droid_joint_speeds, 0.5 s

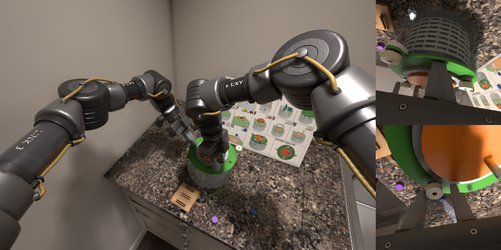R joints 105 -13 -131 77 -67 32 -66, 503 -50 140, -15 -27 -95, 87 -49 0, 36. L joints 84 11 -102 49 -62 42 23, 606 53 125, -25 -60 -76, 92 -39 0, 0. Torso joints 884. Base. Camera 131 11 675, 72 9 -69, 13 -99 0

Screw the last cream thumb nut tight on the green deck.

[0.08, 0.30, 0.13, 0.58, 0.32, -0.63, -1.53, 0.68, 0.00, 0.00, 0.00, 0.00, 0.00, 0.00, 0.00, 1.00, -0.001, 0.000, 0.000, 0.000]
